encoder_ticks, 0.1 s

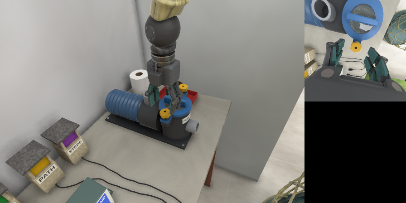R joints 132 1 -21 119 53 -19 75, 614 -395 229, 5 -1 -100, -64 76 -4, 67. Torso joints 821. Base. Camera 737 41 596, -15 -77 -62, -96 27 -11
3548,2057,1814,3402,2648,1837,2899,67,821,0,0,2048

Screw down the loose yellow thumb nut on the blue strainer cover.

3628,2097,1841,3453,2666,1926,2855,76,820,0,0,2048
